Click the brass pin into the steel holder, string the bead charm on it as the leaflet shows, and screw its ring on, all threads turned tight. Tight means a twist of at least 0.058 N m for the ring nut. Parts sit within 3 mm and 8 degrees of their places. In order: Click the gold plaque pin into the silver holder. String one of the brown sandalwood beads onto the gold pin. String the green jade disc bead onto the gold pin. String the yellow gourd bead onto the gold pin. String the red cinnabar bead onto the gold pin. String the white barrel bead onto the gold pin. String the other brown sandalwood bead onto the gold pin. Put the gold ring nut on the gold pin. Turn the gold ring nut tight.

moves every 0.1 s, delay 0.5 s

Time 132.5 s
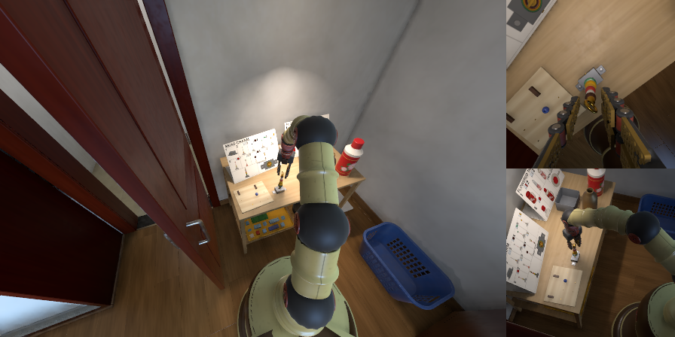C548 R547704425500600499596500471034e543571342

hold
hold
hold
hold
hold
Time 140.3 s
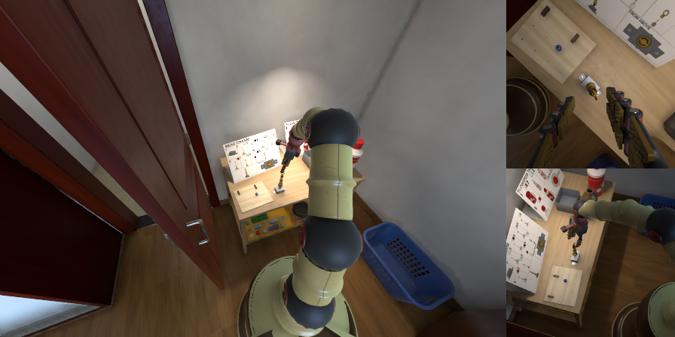C548 R546685422483597515538492592050e547556325

R498491489513500513500
R499492490512500512500
R499493491509500510500
R499495493507500508500
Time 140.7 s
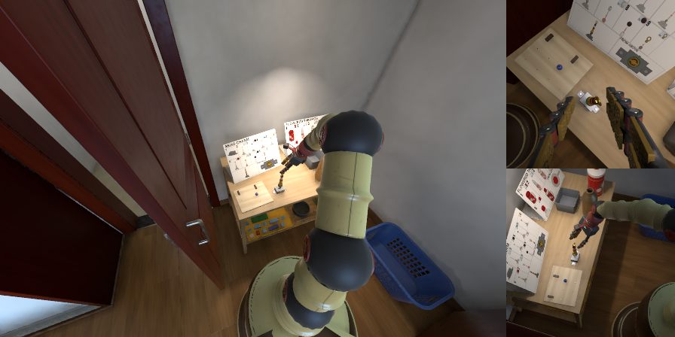C548 R546682418465588532540483590050e552554316

R499496495505500505500
hold
hold
hold
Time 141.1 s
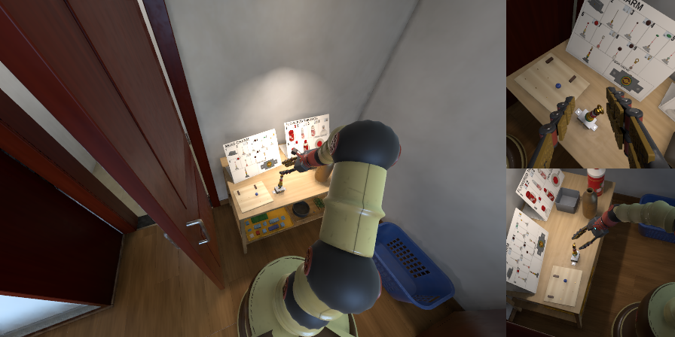C548 R545679414450573547544475586050e555556310

hold
hold
hold
R499499498
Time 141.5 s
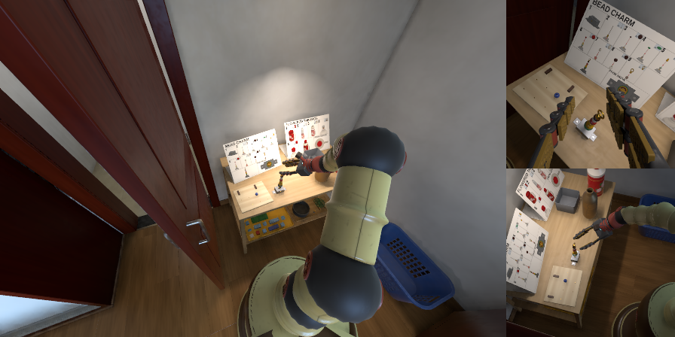C548 R545679413446567551546473585050e556557309

hold
hold
hold
hold
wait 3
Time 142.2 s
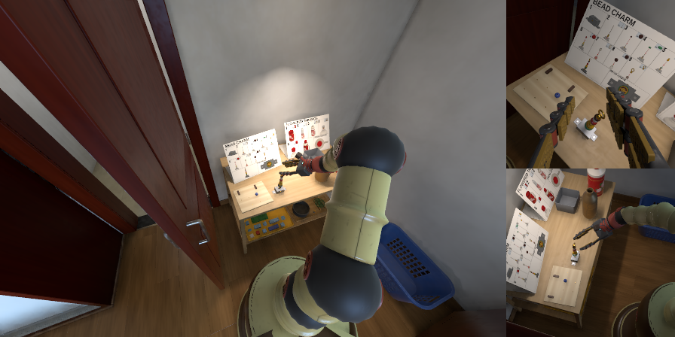C548 R545679412446568550546473585050e556557309

hold
hold
hold
hold
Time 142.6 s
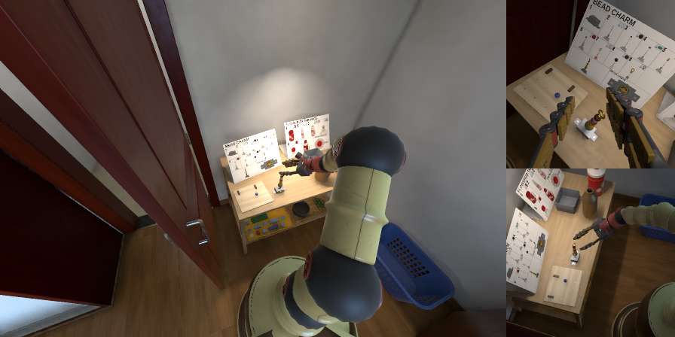C548 R545679412446568550546473585050e556557309

hold
hold
